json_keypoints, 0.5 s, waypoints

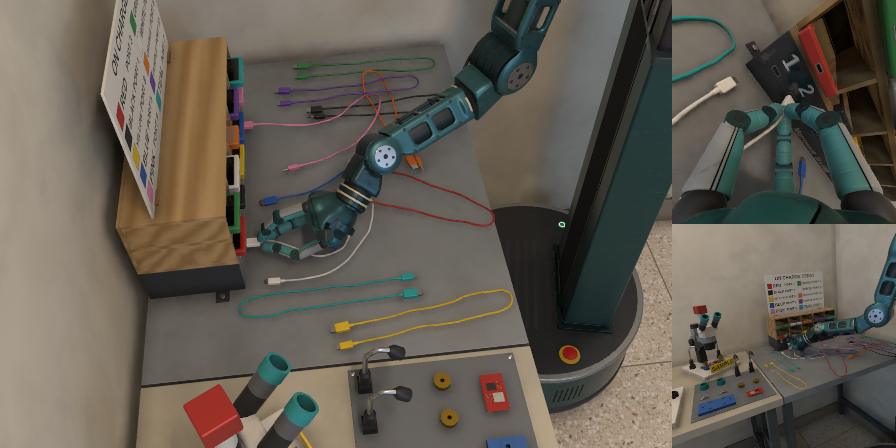R 534 333 40, 91 26 -33, 39 -81 43, 1, tips 0 -10 153, 8 5 153, -7 4 152. Base. Camera 245 1081 1058, 13 -61 -78, -99 -14 -6
{"arm": {"points": [424.7, 301.8, 79.7, 529.4, 341.2, 35.0, 537.7, 323.9, 44.3], "thumb": [0.0, -9.7, 153.2], "index": [8.0, 4.6, 152.9], "middle": [-6.9, 4.0, 152.1]}, "base": [0.0, 0.0, 0.000]}

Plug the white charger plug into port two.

{"arm": {"points": [428.3, 302.2, 79.5, 533.3, 341.1, 35.3, 541.1, 324.7, 44.0], "thumb": [0.0, -7.6, 152.8], "index": [7.0, 4.6, 152.6], "middle": [-4.2, 2.4, 150.2]}}
